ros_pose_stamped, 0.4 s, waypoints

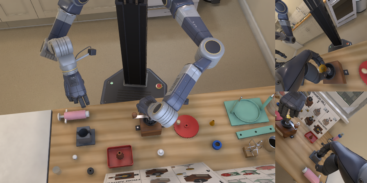R 485 -141 996, 0 0 -100, 91 41 0, 33, tips 15 23 124, 24 70 125, 7 70 125, -10 40 66, -21 39 60. L 502 139 942, -1 -1 -100, 85 53 -1, 24, tips 15 -25 124, 24 -64 125, 6 -65 124, -10 -43 56, -22 -41 51. Base. Camera 995 148 1929, -51 -6 -85, -9 100 -2
right_pose: {position: {x: 0.4848, y: -0.1406, z: 0.9956}, orientation: {x: -0.545, y: -0.838, z: 0.001, w: 0.001}}
right_gripper: {position: 0.0326}
right_thumb: {thumb_x: 0.0150, thumb_y: 0.0228, thumb_z: 0.1245}
right_index: {index_x: 0.0237, index_y: 0.0704, index_z: 0.1253}
right_middle: {middle_x: 0.0067, middle_y: 0.0704, middle_z: 0.1252}
right_ring: {ring_x: -0.0097, ring_y: 0.0403, ring_z: 0.0655}
right_little: {little_x: -0.0213, little_y: 0.0387, little_z: 0.0595}
left_pose: {position: {x: 0.5022, y: 0.1391, z: 0.9424}, orientation: {x: -0.483, y: -0.876, z: 0.004, w: 0.001}}
left_gripper: {position: 0.0240}
left_thumb: {thumb_x: 0.0148, thumb_y: -0.0254, thumb_z: 0.1243}
left_index: {index_x: 0.0238, index_y: -0.0642, index_z: 0.1249}
left_middle: {middle_x: 0.0062, middle_y: -0.0647, middle_z: 0.1244}
left_ring: {ring_x: -0.0100, ring_y: -0.0427, ring_z: 0.0561}
left_little: {little_x: -0.0218, little_y: -0.0414, little_z: 0.0509}
base: {forward: 0.0000, left: 0.0000, turn_left: 0.000}

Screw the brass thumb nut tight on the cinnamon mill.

right_pose: {position: {x: 0.4848, y: -0.1410, z: 0.9955}, orientation: {x: -0.545, y: -0.838, z: 0.001, w: 0.001}}
right_gripper: {position: 0.0325}
right_thumb: {thumb_x: 0.0151, thumb_y: 0.0227, thumb_z: 0.1241}
right_index: {index_x: 0.0242, index_y: 0.0713, index_z: 0.1255}
right_ring: {ring_x: -0.0097, ring_y: 0.0404, ring_z: 0.0657}
right_little: {little_x: -0.0211, little_y: 0.0387, little_z: 0.0595}
left_pose: {position: {x: 0.5028, y: 0.1394, z: 0.9409}, orientation: {x: -0.235, y: -0.972, z: 0.000, w: 0.002}}
left_gripper: {position: 0.0302}
left_thumb: {thumb_x: 0.0148, thumb_y: -0.0234, thumb_z: 0.1243}
left_index: {index_x: 0.0239, index_y: -0.0691, index_z: 0.1248}
left_middle: {middle_x: 0.0062, middle_y: -0.0687, middle_z: 0.1244}
left_ring: {ring_x: -0.0100, ring_y: -0.0427, ring_z: 0.0571}
left_little: {little_x: -0.0218, little_y: -0.0414, little_z: 0.0519}
